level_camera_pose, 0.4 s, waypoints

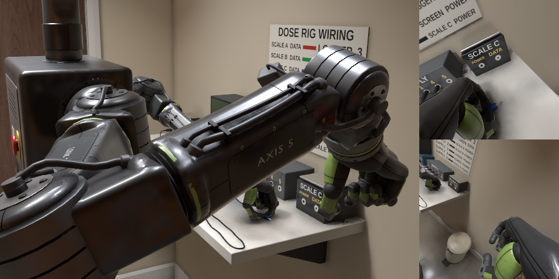R 172 242 561, -11 97 21, 74 -6 67, 10, tips 18 29 106, 17 65 108, 6 43 74, -10 40 66, -21 39 60. L 145 506 1121, 17 97 -15, -84 6 -53, 0, tips 18 -36 106, 19 -56 108, 7 -44 69, -9 -40 62, -21 -40 55. Base. Camera 504, 0 25 97, 100 -1 0
R543561390489597521574494567010t500500500i500500500m500500500r500500500l500500500 L536626530517597485416506447000t500500500i500500500m500500500r500500500l500500500 B500500500

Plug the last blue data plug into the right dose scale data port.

Ri500500499 L537618529518596479425500434000t503478484i506523481m500500496r500500497l500499498
